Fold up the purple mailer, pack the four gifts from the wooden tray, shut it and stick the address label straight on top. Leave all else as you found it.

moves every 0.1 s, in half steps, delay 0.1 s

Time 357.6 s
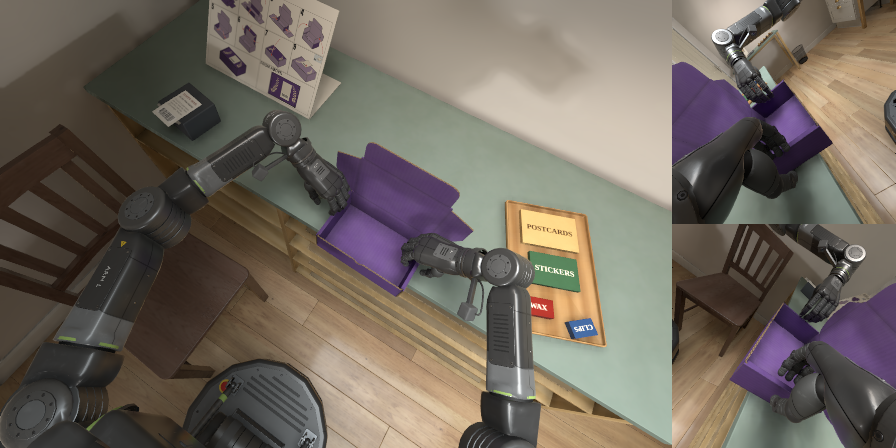C566 R555684301492599506418490556030t515524624i521569625m504569625r488569621l473572609e568648212 L501681339510599494419512557031t515476624i521430625m504430625r487430622l473428609e419647311

L498516501
L496508501
L498498499m500499500
L499490496503498505500
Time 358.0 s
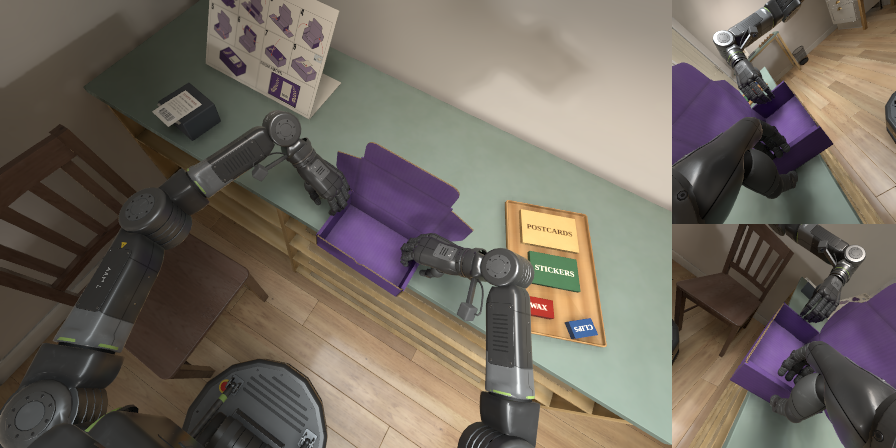C566 R555685301492599506418490556030t515524624i521569625m504569625r488569621l473572609e568648213 L501681339510599493419512557030t515476624i521431625m504431625r487430622l473428609e419647311

L506488485506494508500
L510492478508492508500
R497498497 L513508477506492508500i500499500
R497504497499502498500 L509526484504492507500e500502500
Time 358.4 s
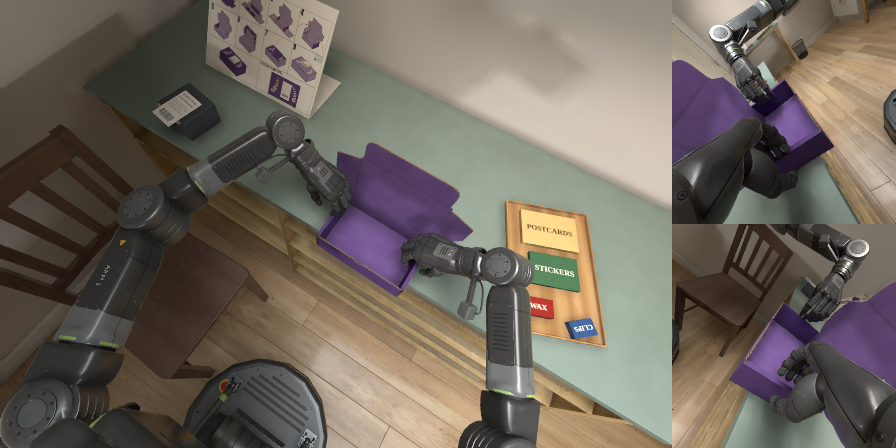C566 R555685301492600506418490556030t515524624i521569625m504569625r488569621l473572609e568648212 L502680337506600497417507555030t515476624i521432625m504431625r487430622l473428609e418646312

R494512500497504495500 L505544489504494507500
R491520502495506495500 L498560493
R487524503494508492500 L495566496500500508500
R486524504492508492500 L490566499499500510500m500489509
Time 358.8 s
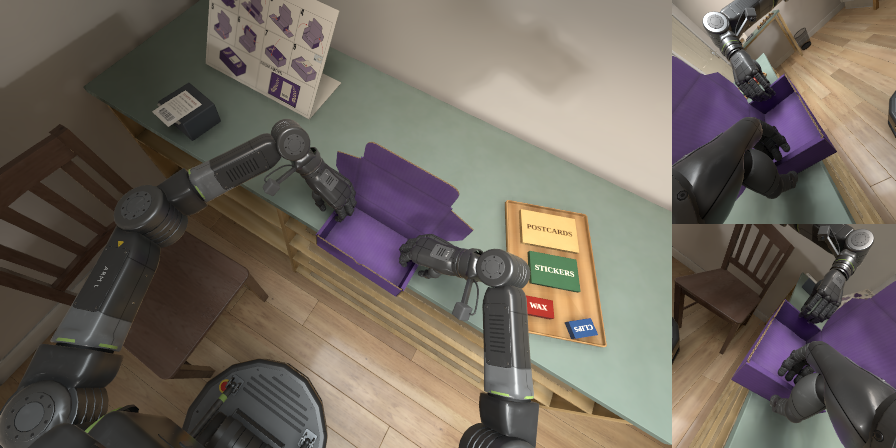C566 R554687301495600505419493558030t515524624i521569625m504569625r488569621l473572609e568648212 L505683335504600500414504551025t515476624i521431625m504440617r487430622l473428609e418646312

R488520505494506492500 L488558499m500482513
R493514504495504495500 Lm499475518
Lm499470520
Rm500502501 Lm499467521
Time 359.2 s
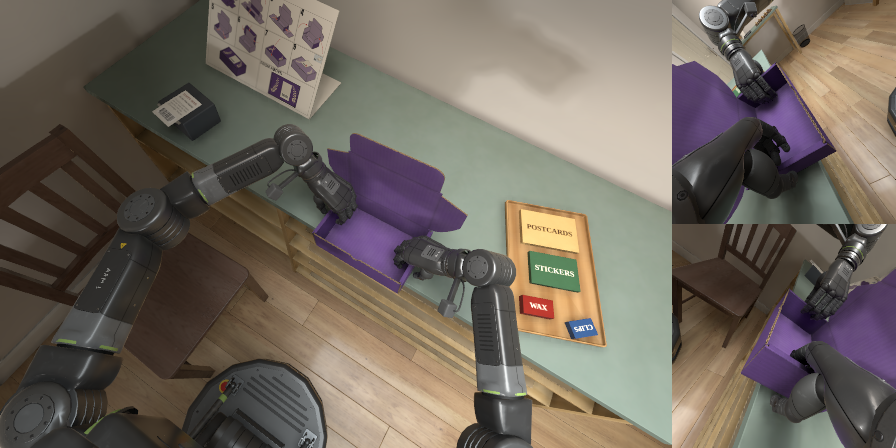C566 R552691301500600501422499562029t515524624i521569625m504568625r488569621l473572609e568649213 L505685334503600501414502551021t515476624i521431625m505449609r487430622l473428609e419647312

Lm499465521
Rm500502501 Lm499464521
Rm500501500 Lm499493503
L497490495501500498500m500512497
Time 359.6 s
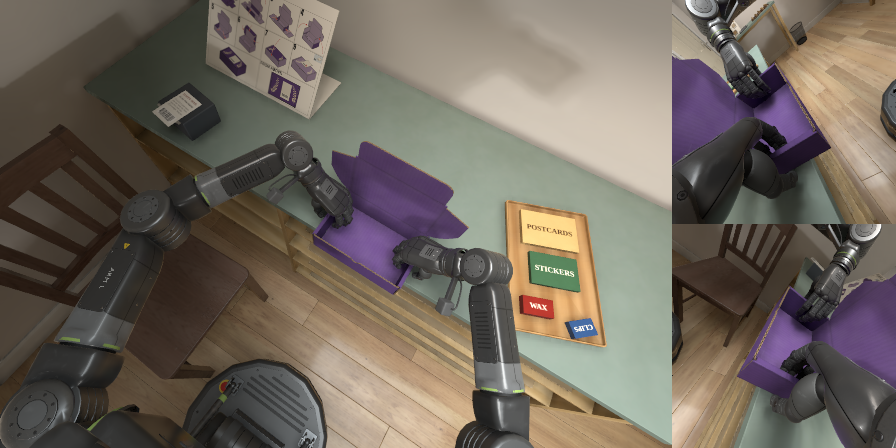C566 R552692302500600499422500562030t515524624i521569625m504570626r488569621l473572609e568649213 L503693335499600500414499551037t515476624i521431625m504416629r487430622l473428609e418650311

Rm500499499 Lm500514497
R498494493m500499500 Lm500509497
R497496495
R497496495
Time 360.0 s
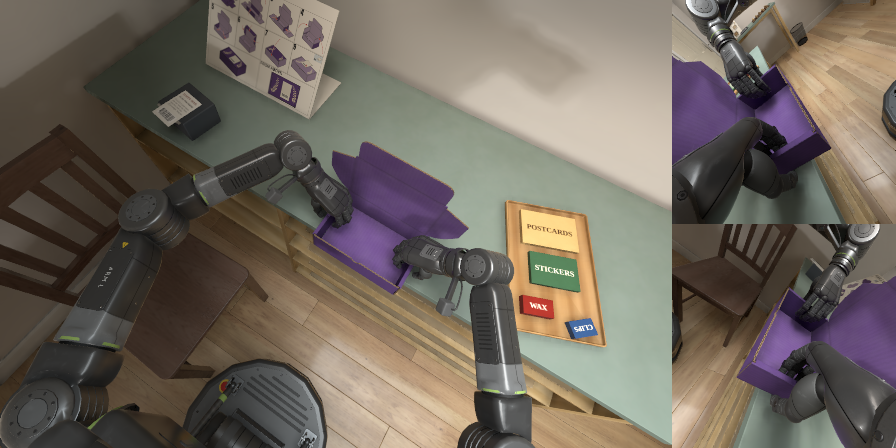C566 R552691301500600500422500562030t515524624i521569625m504569625r488569621l473572609e568648212 L503691335500600500414500551031t515476624i521431625m504429626r487430622l473428609e418649312

hold
L499498498
hold
hold
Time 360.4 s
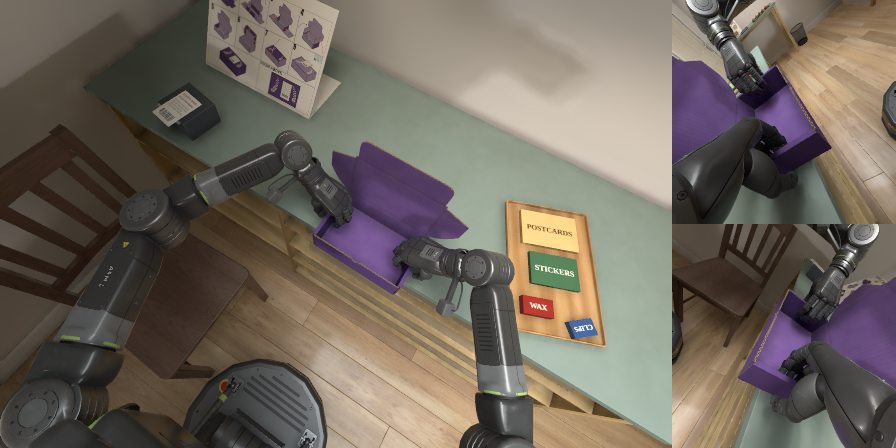C566 R552690301500600500422500562030t515524624i521569625m504569625r488569621l473572609e569648212 L503691335500600500414500551030t515476624i521431625m504431625r487430622l473428609e418649312

R500502500t500504500i500496500m500495500r500496500l500496500 L499502498t500496500i500504500m500504500r500505500l500504500
R500506500l500495500 L499504496500498500500r500506500l500505500
R499510502500498500500t500504500i500495500m500494500r500496500l500495500 L499508496t500496500i500504500m500504500r500506500l500505500
R501514502500496500500t500504500i500495500m500494500r500496500l500495500 L499510496500496500500t500496500i500505500m500505500r500506500l500505500
R501514502t500504500i500495500m500494500r500496500l500494500 L501510496t500496500r500506500l500505500
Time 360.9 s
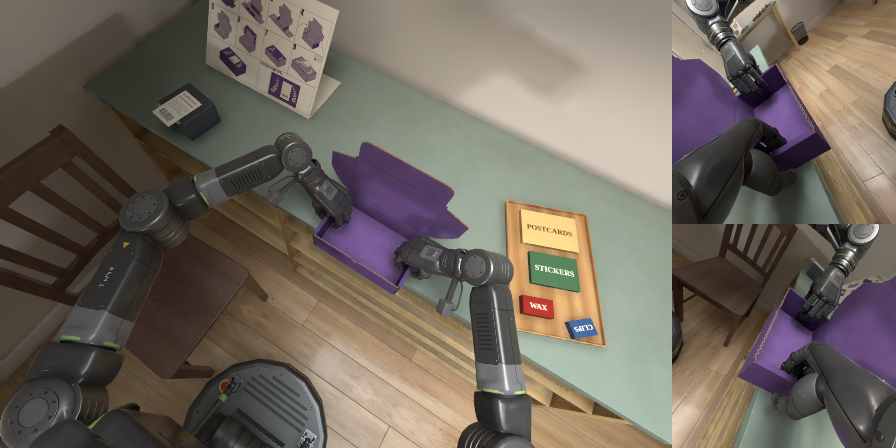C566 R552692302500600500421500562020t515529624i521564625m504563626r488565621l473567609e568649212 L503693335500600500413500550021t515472624i521435625m504435625r487436622l472434609e417650312

R501512502500498500500t500504500i500495500m500494500r500496500l500494500 L501506498500498500500t500496500i500505500m500505500r500506500l500505500
R500506500t500504500i500495500m500499499r500496500l500494500 L499502498t500496500i500505500m500505500r500501499l500505500
Rt500504500i500495500m500500499r500496500l500494500 L499500498500498500500t500496500i500505500m500505500l500505500
Rt500504500i500495500r500495500l500499500 Lt500496500i500505500m500505500l500505500
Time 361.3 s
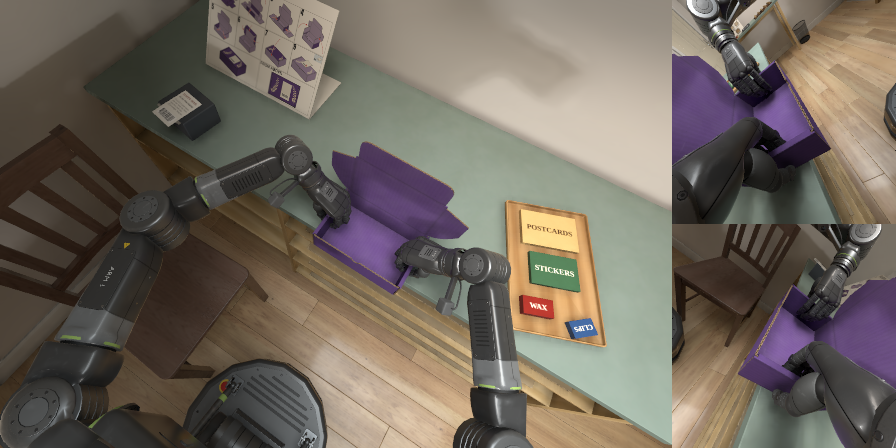C566 R552694302500600500420500560010t516534624i521558625m504559625r488560621l472560610e567650214 L504694334500600500413500549010t515467624i521442625m504441625r487440622l472440609e417651312

Rt499504500i500499500r500495500 Lt500495500i500505500m500499500l501500500
Rt500507498i500496499m500498500r500499500l500497499 Lt500499500i500503500m500501500l501501500
Rt501514495i499492497m500496499r500497499l500497499 Lt501491497i500504498m501503498l500502499
Rt502520492i499488495m500495498r501495498 Lt501484494i499508496m501506497r501501500l500502499
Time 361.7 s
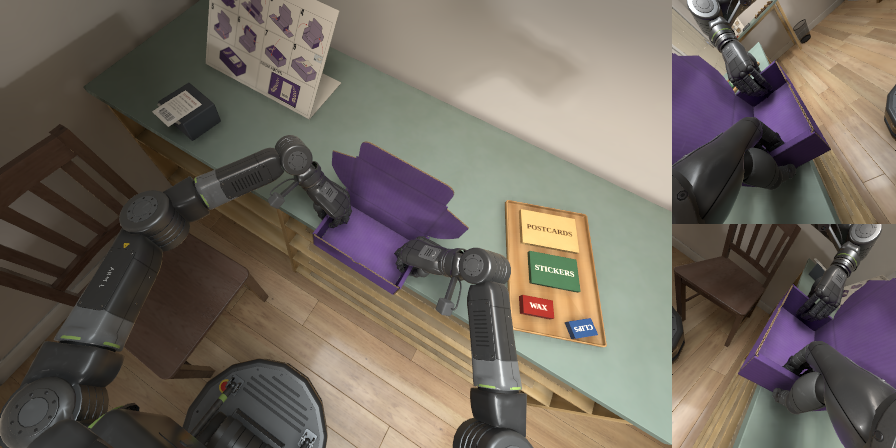C566 R552694302500600500420500560006t515536624i521556626m504558625r487558622l472559610e567650214 L504694334500600500412500548007t515465625i521444626m504442626r487440621l472441610e417651312

Ri499489495l501497499 Lt502479491i499511495m501507497r501502500l500502499
Rt502520492i499488495m500494498 Lt502480492
Rr500496498 Lt502480492r500502499
Rm501495498 Lm500507497r500502499
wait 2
R501492498 L496492499
R501486498e499488504 L496484499
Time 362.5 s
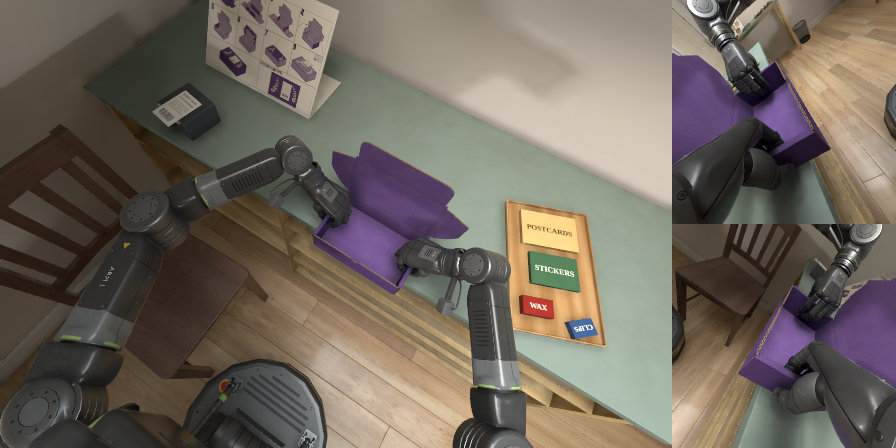C566 R553694302500600500420500560004t515536624i520555625m504557625r487558622l472558609e567650214 L504694334500600500413500549004t515463624i521445625m504443625r488441621l472441609e417651312

R501476498 L498474499
R501470498 L498470499
R501472498 L498474499
R501478498 L498480499
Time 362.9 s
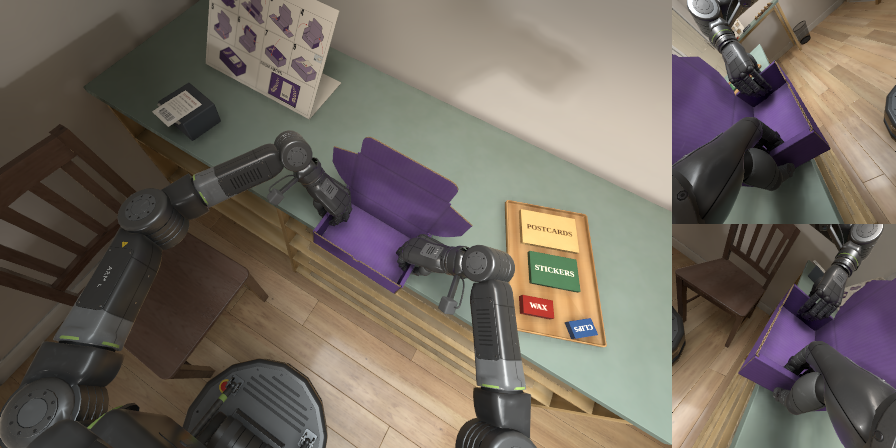C566 R553690302500600500420500560004t515536624i520555625m504557625r487558622l472558609e567648214 L504690334500600500413500549004t515463624i521445625m504443625r488441621l472441609e417649312

R501486498 L498488499
hold
hold
hold
B503500500
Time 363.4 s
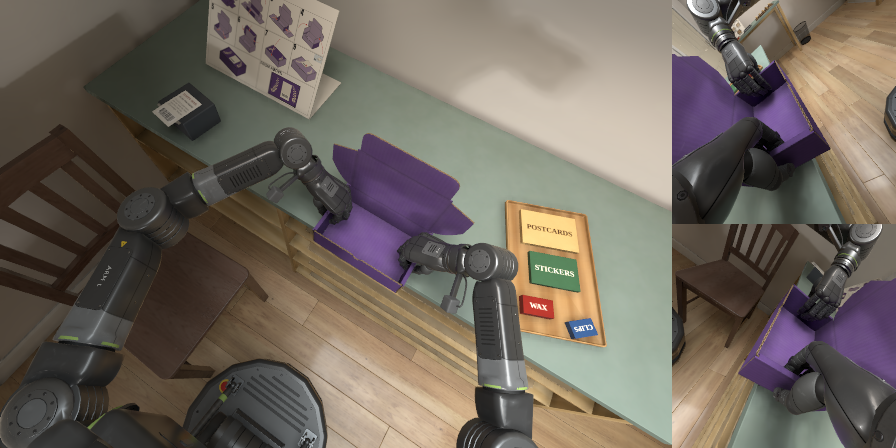C566 R553688302500600500420500560004t515536624i520555625m504557625r487558622l472558609e567647214 L504688334500600500413500549004t515463624i521445625m504443625r488441621l472441609e417648312

B511499500
Rt503520492i500488496m500495498l500498500 L498498499 B523499500
B536498500
B545498500
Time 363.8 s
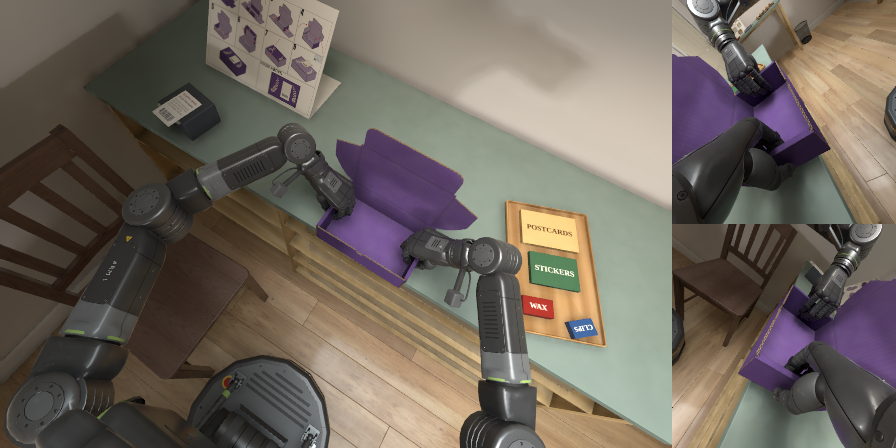C566 R556688307500600500420500560004t515537624i520555626m504557625r487558622l472559610e570647218 L507688338500600500413500549004t515463624i521444625m504443625r488441621l472441609e420648315

B551497500
Rl500496499 B553497500
B551497500
B546498500
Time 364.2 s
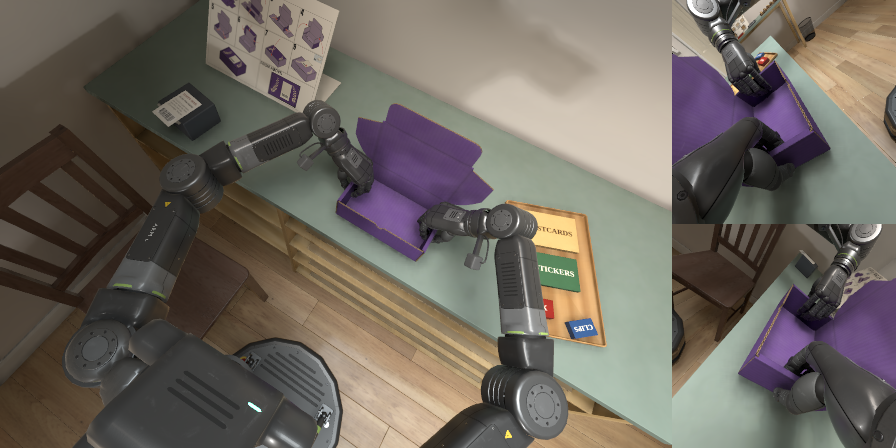C566 R569689325500600499420500560005t515536624i521555626m504557625r487558622l472558610e581647234 L520689356500600500413500549004t515463624i521445625m504443625r488441621l472441609e432648331

B538498500
B527499500
B515499500
hold
